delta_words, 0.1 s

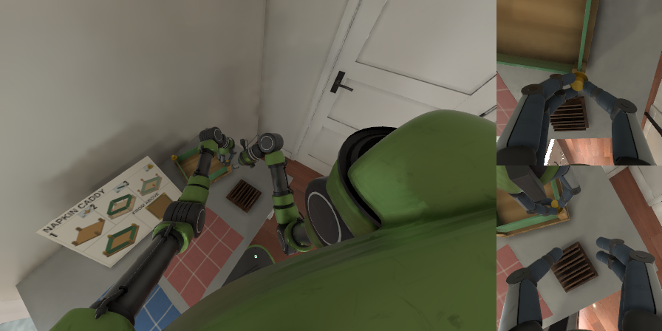R -21 674 443, -20 92 33, 89 2 46, 50, tips 0 -34 146, 12 33 147, -12 33 147. L -111 747 513, -5 100 -4, 77 6 63, 7, tips 0 13 144, 12 -13 146, -12 -9 146. Base. Camera 1656, 0 84 54, 100 0 0

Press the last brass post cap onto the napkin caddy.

R right 0 open 1t500500500i500500500m500500500 L left 1 down 2 tipaway 0 close 7t500490496i500509497m500507497 B500500500
